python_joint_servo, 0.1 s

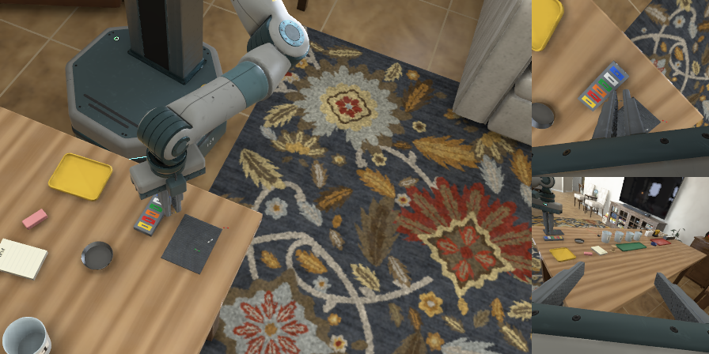R joints 32 26 -19 122 -119 62 -16, 645 -62 226, 56 78 -26, 83 -55 13, 128. L joints 45 59 -33 83 -114 102 71, 589 574 33, 0 0 -100, -88 48 0, 11. Torso joints 647. Camera 1008 937 1070, -48 -20 -85, -52 85 10
right.servo_j([0.553, 0.457, -0.327, 2.129, -2.080, 1.084, -0.282])
right.gripper.move(0.128)
left.servo_j([0.779, 1.033, -0.567, 1.442, -1.988, 1.786, 1.241])
left.gripper.move(0.011)
torso.move(0.647)

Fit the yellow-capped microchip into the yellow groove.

left.servo_j([0.891, 0.982, -0.653, 1.376, -1.996, 1.799, 0.814])
left.gripper.move(0.008)
